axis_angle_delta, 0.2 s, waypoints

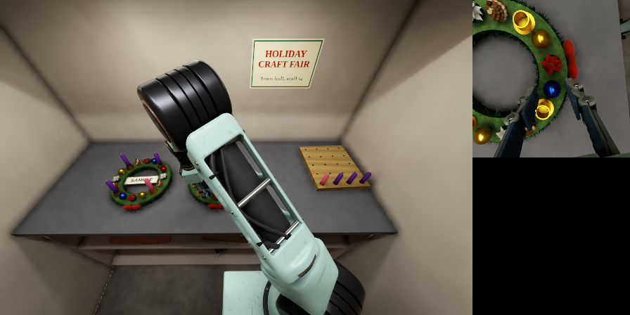R 427 266 80, 2 -18 -98, -100 -8 0, 46. Base. Camera 0 134 727, 70 0 -72, -1 -100 0

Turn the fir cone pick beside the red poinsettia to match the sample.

position: 1.1 0.0 3.2; rotation: 0.12 0.39 0.91 1.9
base: 0.0 0.0 0.0
